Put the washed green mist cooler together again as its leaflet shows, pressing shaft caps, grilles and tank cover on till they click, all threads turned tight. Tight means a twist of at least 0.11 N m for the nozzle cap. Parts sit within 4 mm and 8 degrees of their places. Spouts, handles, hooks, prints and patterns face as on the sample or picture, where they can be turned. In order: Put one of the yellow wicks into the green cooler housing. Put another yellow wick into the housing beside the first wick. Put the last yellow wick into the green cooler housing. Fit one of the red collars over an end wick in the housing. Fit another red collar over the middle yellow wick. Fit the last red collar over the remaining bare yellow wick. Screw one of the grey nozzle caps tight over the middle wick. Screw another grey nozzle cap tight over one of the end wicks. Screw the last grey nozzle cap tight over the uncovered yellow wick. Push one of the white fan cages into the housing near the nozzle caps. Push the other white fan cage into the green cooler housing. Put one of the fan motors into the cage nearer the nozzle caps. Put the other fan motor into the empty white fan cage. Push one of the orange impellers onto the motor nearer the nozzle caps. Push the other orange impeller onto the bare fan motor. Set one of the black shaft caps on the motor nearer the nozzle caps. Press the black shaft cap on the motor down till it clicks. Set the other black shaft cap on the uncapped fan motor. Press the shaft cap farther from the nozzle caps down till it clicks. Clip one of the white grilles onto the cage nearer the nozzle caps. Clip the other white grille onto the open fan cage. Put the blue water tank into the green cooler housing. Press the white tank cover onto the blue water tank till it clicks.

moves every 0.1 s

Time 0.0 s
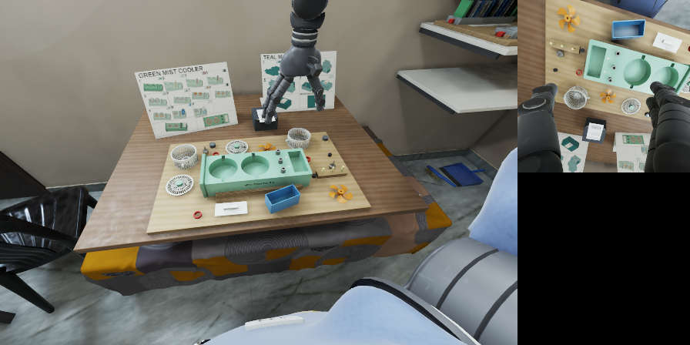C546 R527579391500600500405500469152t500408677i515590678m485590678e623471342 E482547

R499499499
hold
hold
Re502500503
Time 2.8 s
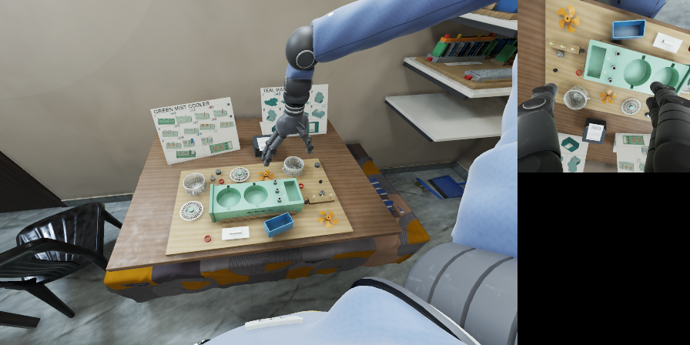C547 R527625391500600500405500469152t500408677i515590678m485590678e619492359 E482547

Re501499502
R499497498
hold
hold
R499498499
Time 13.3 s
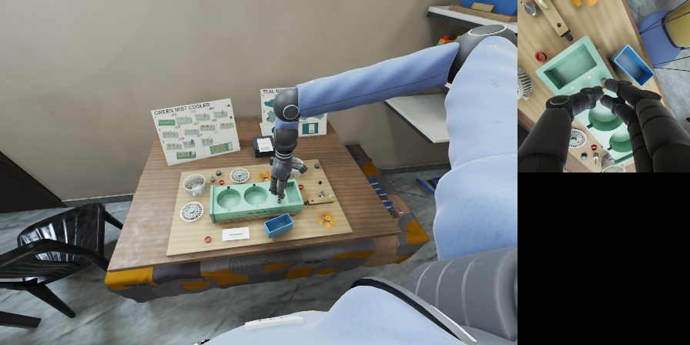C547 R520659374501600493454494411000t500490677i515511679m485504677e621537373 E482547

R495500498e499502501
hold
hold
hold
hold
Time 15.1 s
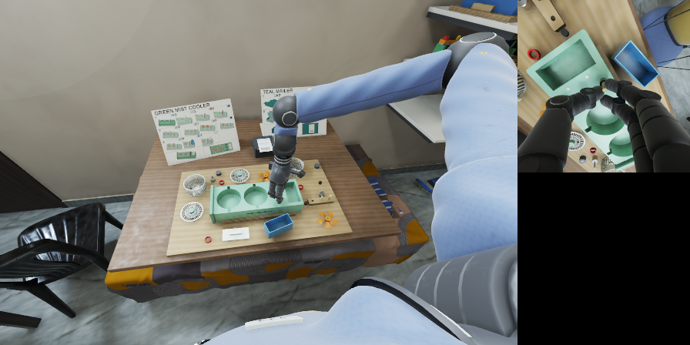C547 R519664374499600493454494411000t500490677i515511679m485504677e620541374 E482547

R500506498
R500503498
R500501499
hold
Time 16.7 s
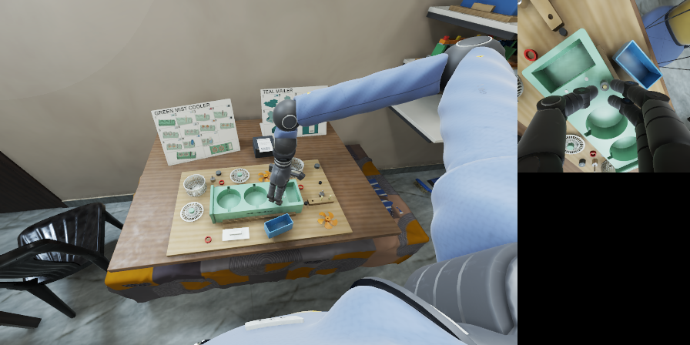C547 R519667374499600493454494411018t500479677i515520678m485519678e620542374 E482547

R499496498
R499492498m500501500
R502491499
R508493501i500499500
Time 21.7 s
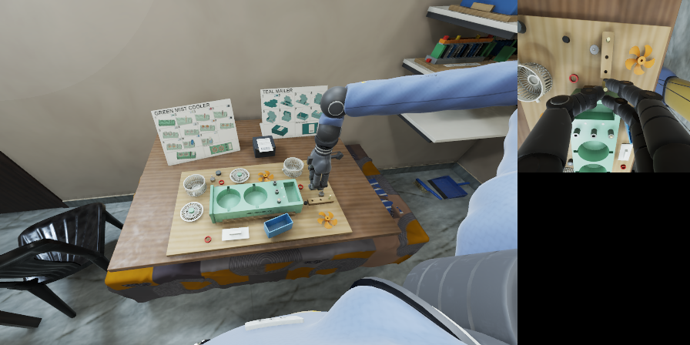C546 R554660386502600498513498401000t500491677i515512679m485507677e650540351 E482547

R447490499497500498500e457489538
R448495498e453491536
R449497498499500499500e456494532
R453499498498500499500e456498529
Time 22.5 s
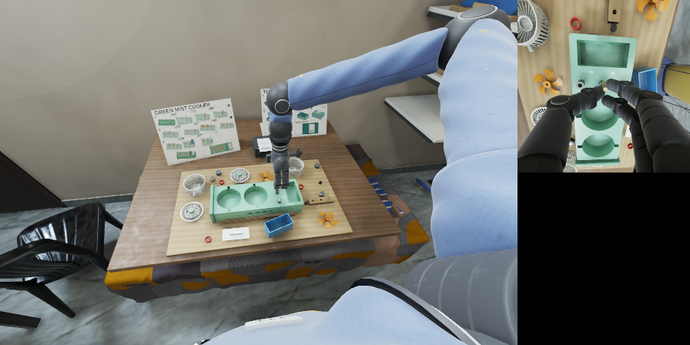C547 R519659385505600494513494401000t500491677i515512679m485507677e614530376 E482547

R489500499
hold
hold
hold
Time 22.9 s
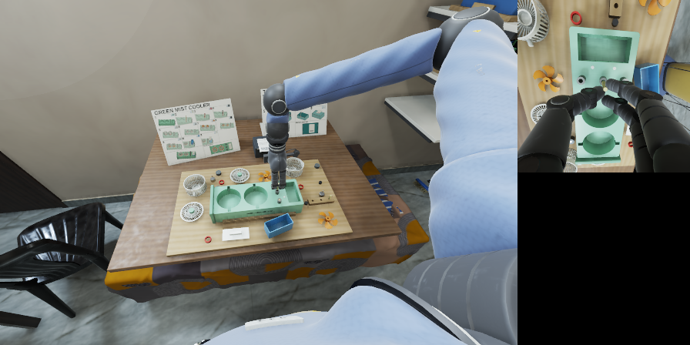C547 R517659385504600494513494401000t500491677i515512679m485507677e611530377 E482547

hold
hold
R499502499499500499500
R498505499
R498505499500500499500
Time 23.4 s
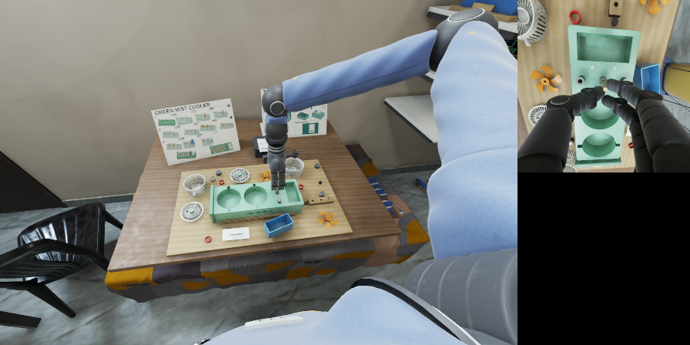C547 R517661385505600493513492401000t500491677i515512679m485507677e610531378 E482547

R499504499
hold
Ri500493497
hold
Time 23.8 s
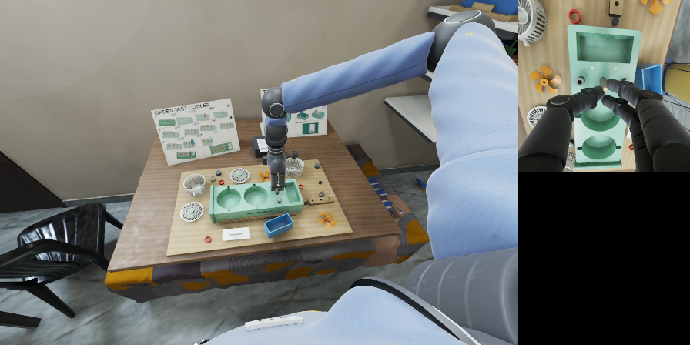C547 R517662385506600493513493401000t500491677i515512679m485507677e609532378 E482547

hold
R499501499
R499504499
R500507499
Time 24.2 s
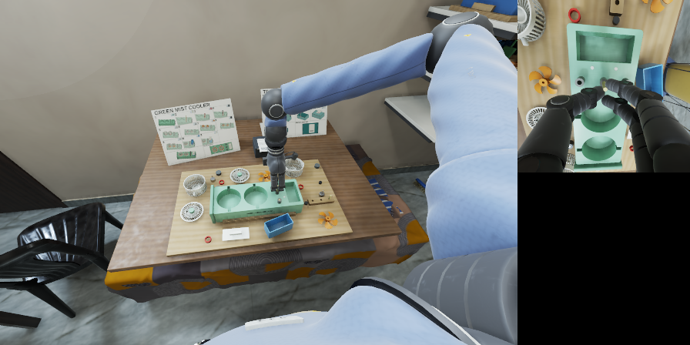C547 R517663385506600493513493401000t500491677i515512678m485507677e609532378 E482547

R500508499
R500506498
R499503498
R499501499
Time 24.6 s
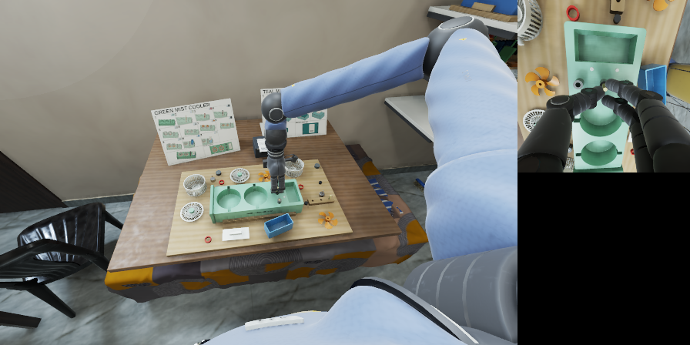C547 R517666385506600493513493401000t500491677i515512678m485507677e609534379 E482547

hold
hold
hold
Rt500502499i500497499
Rt500499500i500499500
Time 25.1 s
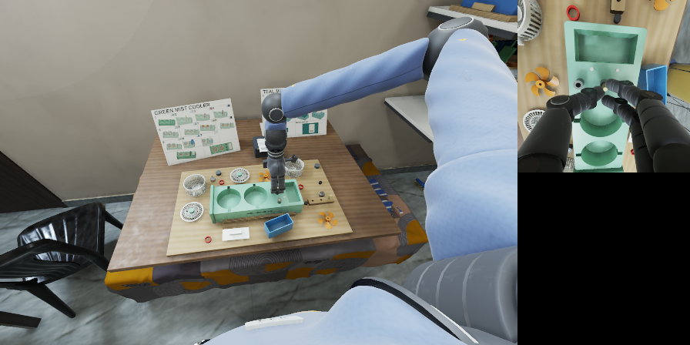C547 R517666385506600493513493401000t500490677i515512679m485507677e609535379 E482547

Rt500498500i500501500m500502500
Rt500497500i500503500m500503500
Rt500497500i500504500m500505500
Rt500491500i500508500m500509501
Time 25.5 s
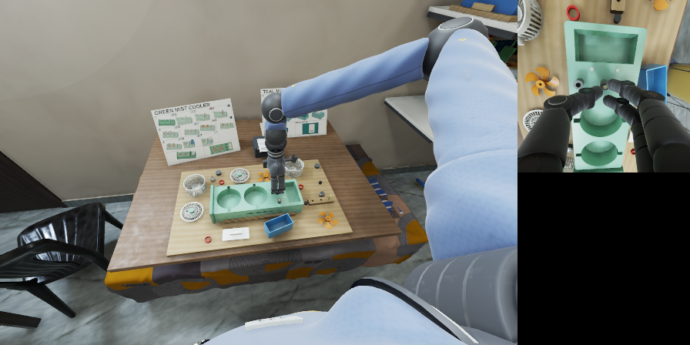C547 R517666385506600493513493401004t500486677i515516679m485511677e609535379 E482547

Ri500505500m500509501
Ri500503499
Rm500504501
hold
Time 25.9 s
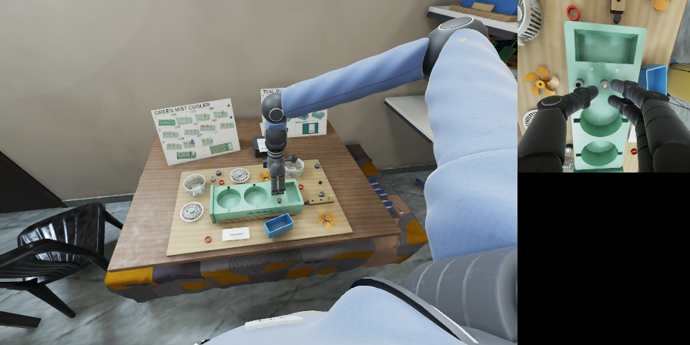C547 R517666385506600493513493401017t500479677i515520678m485519678e609535379 E482547

R499496498
R499492498
R504491499
R511493499e512496494
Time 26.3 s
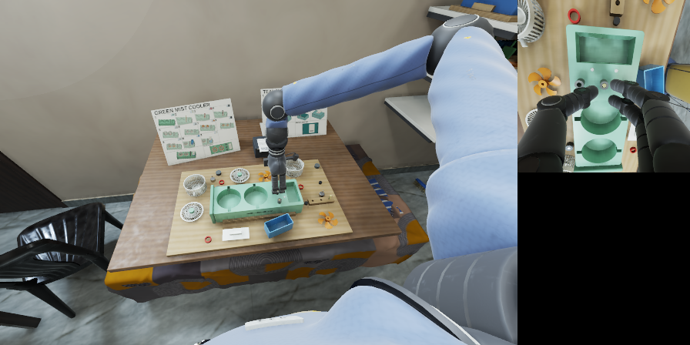C547 R518664385505600494513493401018t500479677i515520678m485519678e610533378 E482547

R522497499e521498490
R533499499501500500500e535502483
R544501499501500501500e545505476
R550501499502500501500e552506470
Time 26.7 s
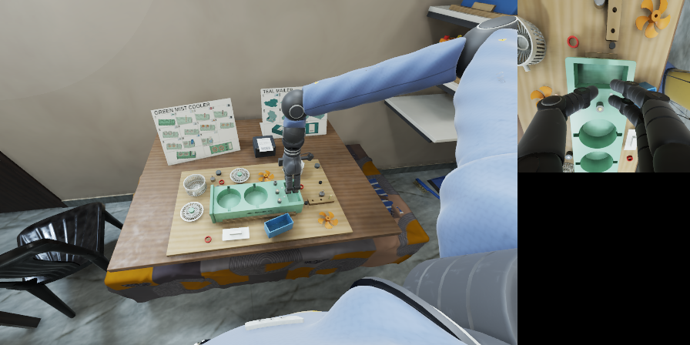C547 R534664385504600495513494401018t500479677i515520678m485519678e624533371 E482547

R552502500502500501500e552507467
R552503499502500501500e551510464
R552503500502500501500e550511461
R552505499502500501500e546512460
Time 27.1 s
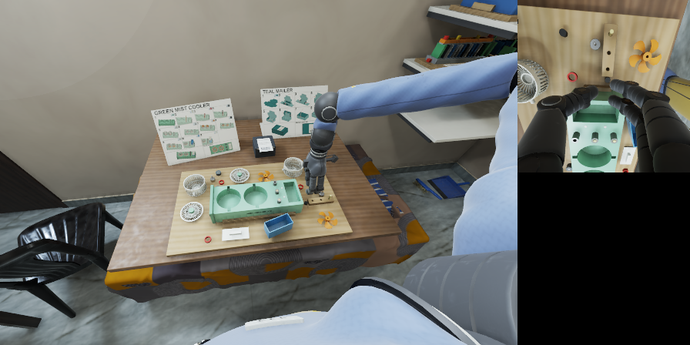C547 R554666386502600497513497401018t500479677i515520678m485519678e645537355 E482547

R550507499502500501500e542513460
R544507500502500501500
R536509500
R527510499501500500500
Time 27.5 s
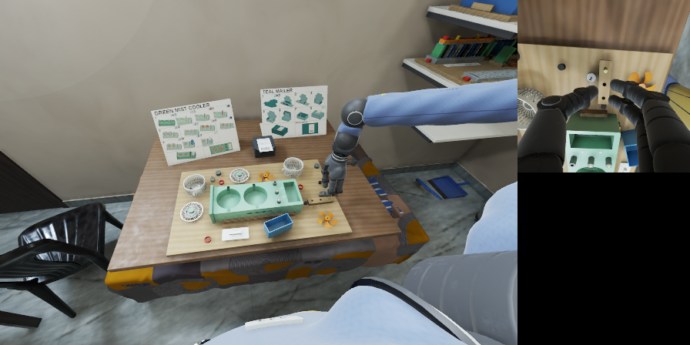C546 R575670387500600500513500401018t500479677i515520678m485519678e660542340 E482547

R517509499
R509507499
R503505499
hold
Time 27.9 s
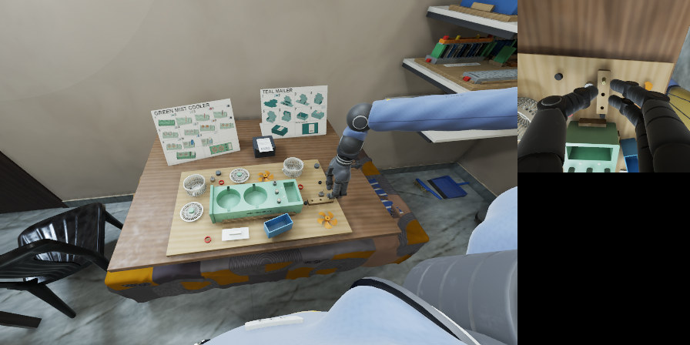C546 R578674387500600500513500401018t500479677i515520678m485519678e664545336 E482547

hold
hold
R500498499
hold
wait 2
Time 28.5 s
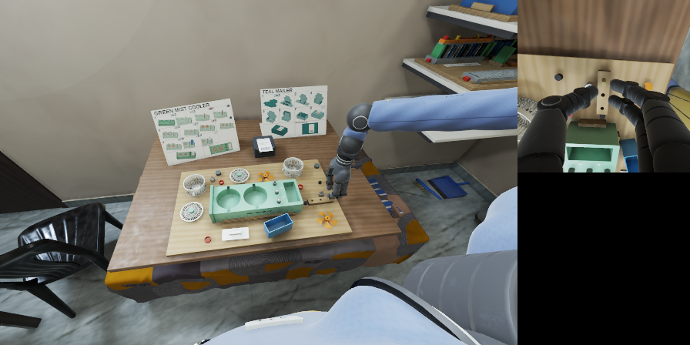C546 R579674387500600500513500401018t500479677i515520678m485519678e664545336 E482547

R499504499
R498509499
R499514500e499512502
R499516499e501517500
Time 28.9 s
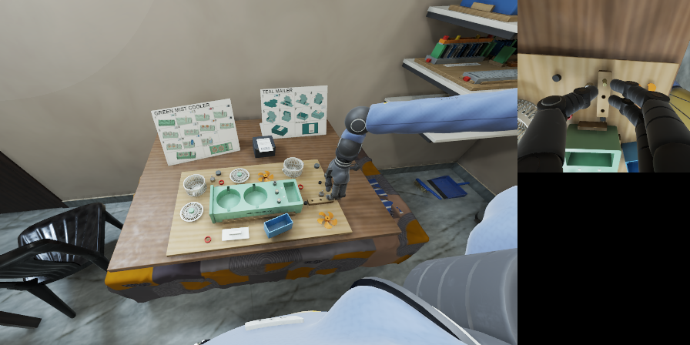C546 R578678387500600500513500401018t500479677i515520678m485519678e663547337 E482547

R500513498e500513500
R500507499
R499503499
hold
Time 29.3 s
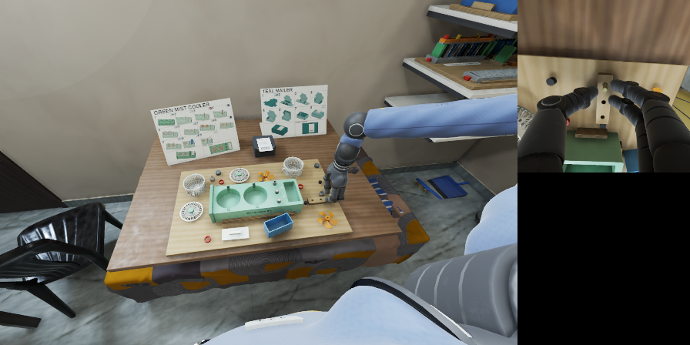C547 R578682387500600500513500401018t500479677i515520678m485519678e663549338 E482547

hold
R500498498
Rt500505500i500496500m500496500
Rt500506500m500495500
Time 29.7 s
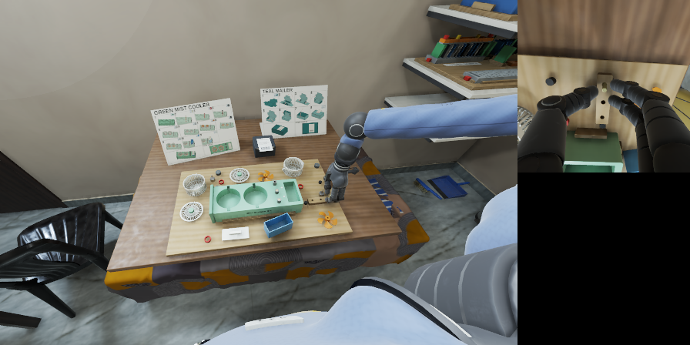C546 R578682387500600500513500401016t500480677i515519678m485519678e663549338 E482547

Rt500506500i500496500m500495500
Rt500506500i500496500m500495500
Rt500506500i500496500m500495500
Rt500506500i500496500m500495500
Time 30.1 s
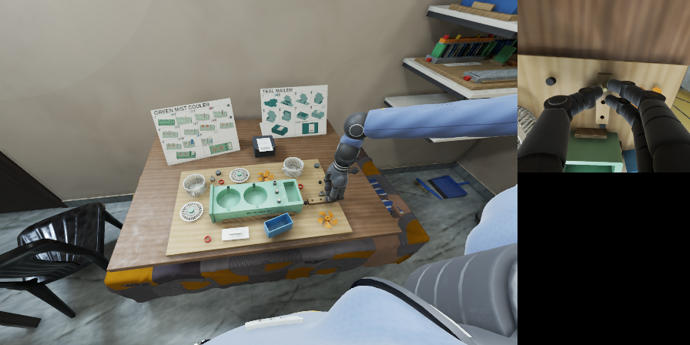C546 R578682387500600500513500401002t500488677i515514678m485512678e663549338 E482547

R499498499i500495500m500494500
R499493499t500502499i500499500m500499500
R499487499t500504497i500497498m500498498
R499479499t500505497i500496498
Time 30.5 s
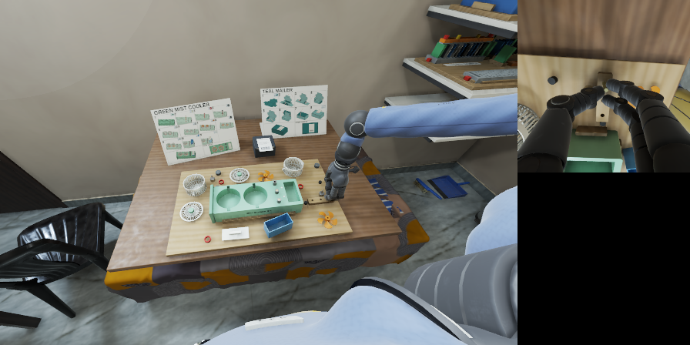C547 R578680387500600500513500401000t500491677i515513678m485508678e663549337 E482547

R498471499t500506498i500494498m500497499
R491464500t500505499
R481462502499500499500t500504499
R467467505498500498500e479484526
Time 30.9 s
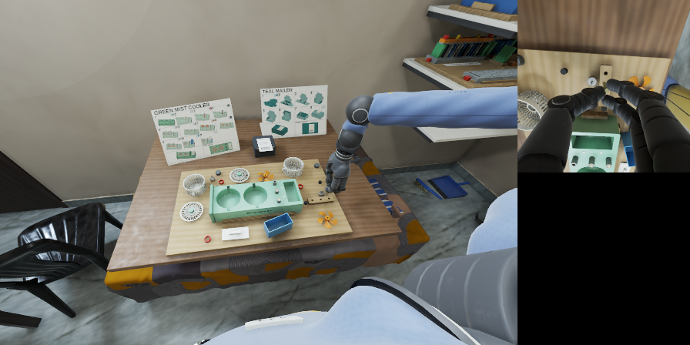C546 R576668387500600500513500401000t500492677i515513678m485507677e663545337 E482547

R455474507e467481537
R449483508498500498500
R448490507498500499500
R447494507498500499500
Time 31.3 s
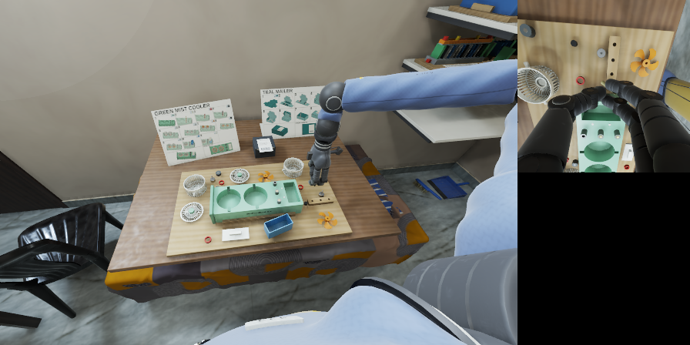C547 R555659391503600497513497401000t500493676i515510677m485507677e647540354 E482547

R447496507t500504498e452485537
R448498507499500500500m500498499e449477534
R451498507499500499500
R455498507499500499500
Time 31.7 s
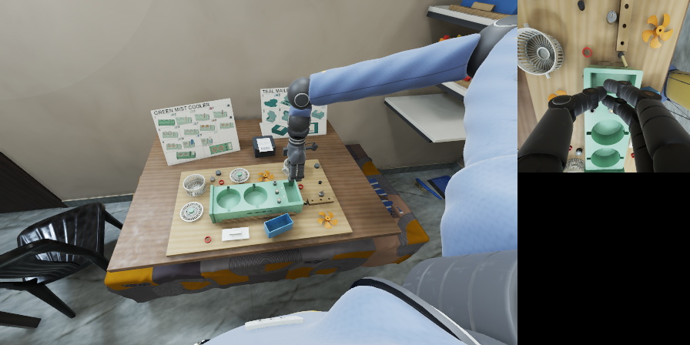C547 R533658394504600495513495401000t500494676i515509677m485507677e625531370 E482547

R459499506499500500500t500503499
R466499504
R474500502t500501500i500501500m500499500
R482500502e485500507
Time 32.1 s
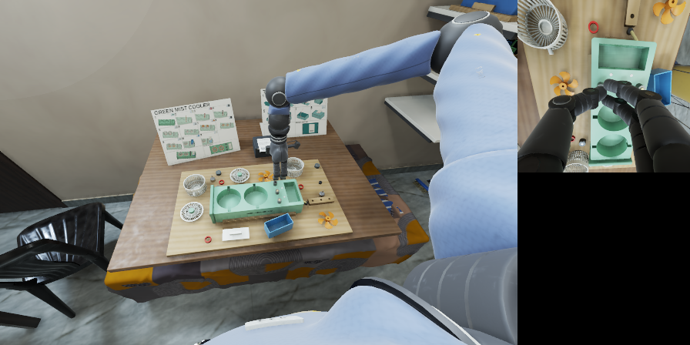C547 R518658396505600494513493401000t500494676i515509677m485507677e611532377 E482547

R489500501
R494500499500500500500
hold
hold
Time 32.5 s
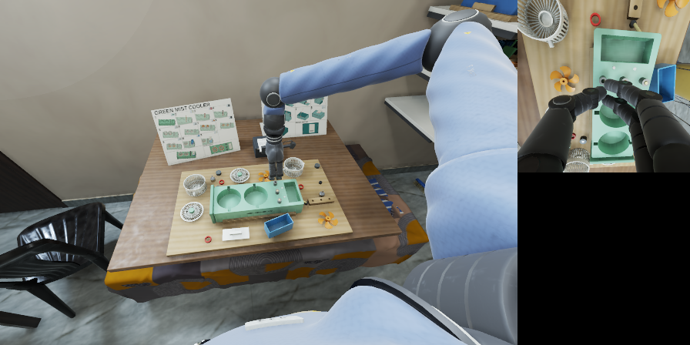C547 R515659397505600494513493401000t500494676i515510677m485507678e608531379 E482547

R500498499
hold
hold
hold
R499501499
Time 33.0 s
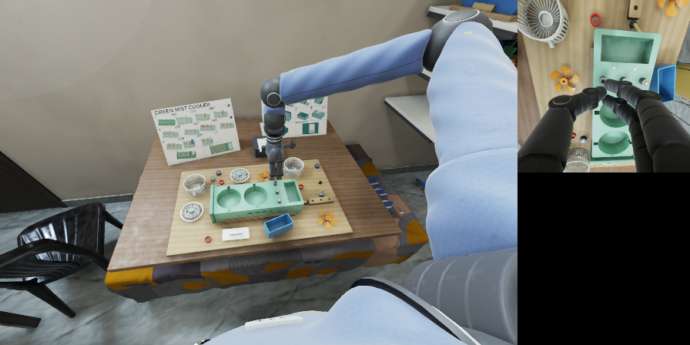C547 R515659397505600494513493401000t500494676i515510677m485507678e608531378 E482547

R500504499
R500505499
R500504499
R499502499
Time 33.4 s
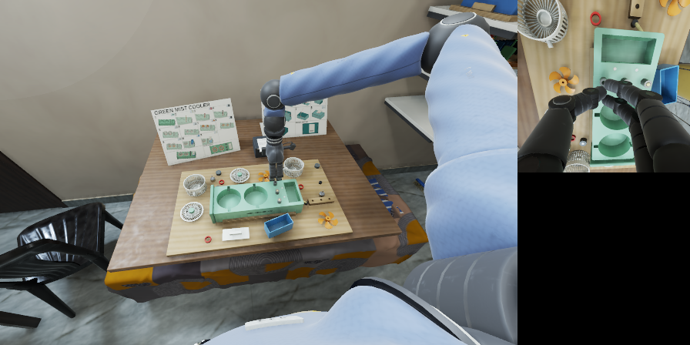C547 R516661397505600494513493401000t500494676i515510677m485507678e608533379 E482547

hold
hold
hold
R500501498
R500504498
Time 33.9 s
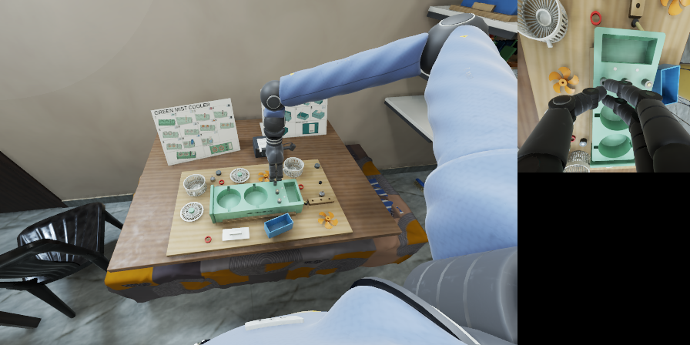C547 R515662397505600494513493401000t500494676i515510677m485507678e608533379 E482547

R499507499
R499507499
R499506499
R500504498
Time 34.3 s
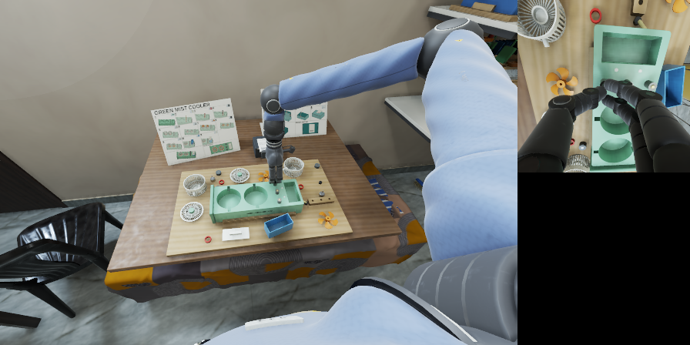C547 R515665397505600494513493401000t500494676i515510677m485507678e607535379 E482547

R500501498
hold
hold
Rt500500499m500500499
Rt500494500i500504501m500505500
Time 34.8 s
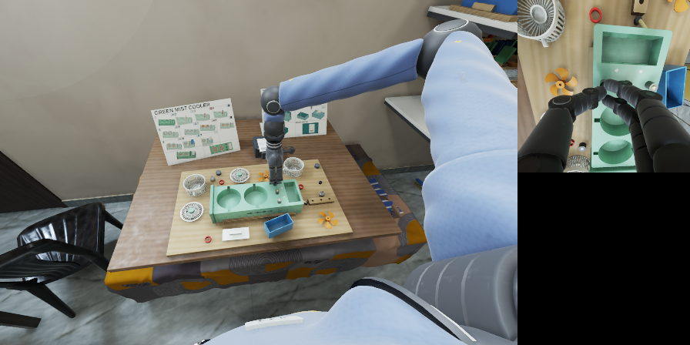C547 R515666397505600494513493401000t500493676i515510677m485507678e607536379 E482547

Rt500488500i500509501m500510500
Rt500487501i500509501m500511501
Rm500508501
Ri500503500
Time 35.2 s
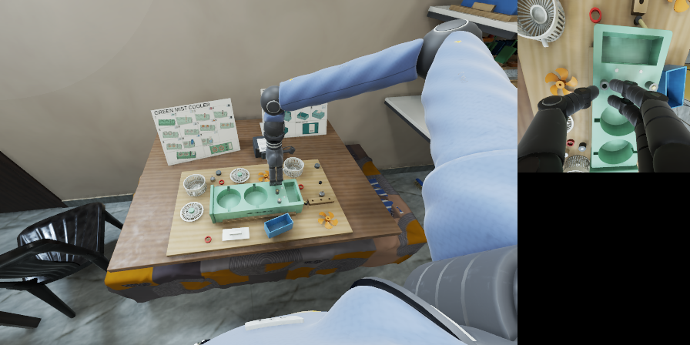C547 R515666397505600494513493401015t500481677i515518678m485518678e607536379 E482547

hold
hold
R499496499
R499491499
R499488498502500501500
